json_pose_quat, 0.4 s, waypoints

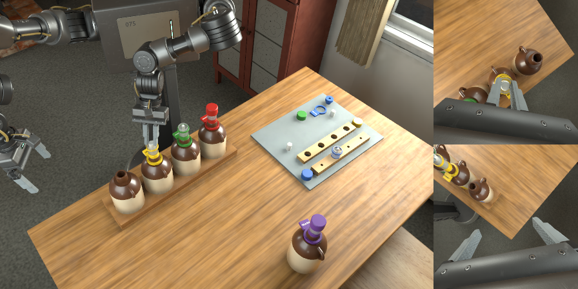R 601 -394 389, 6 25 -97, 97 -26 0, 110. L 474 -76 279, 36 -16 -92, -40 -92 0, 19. Base. Camera 1334 -84 1234, -63 17 -76, 26 96 0
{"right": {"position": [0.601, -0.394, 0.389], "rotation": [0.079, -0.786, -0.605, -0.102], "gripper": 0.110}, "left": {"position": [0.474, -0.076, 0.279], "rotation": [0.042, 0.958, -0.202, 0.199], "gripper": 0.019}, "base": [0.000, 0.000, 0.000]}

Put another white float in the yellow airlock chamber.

{"left": {"position": [0.474, -0.077, 0.278], "gripper": 0.032}}
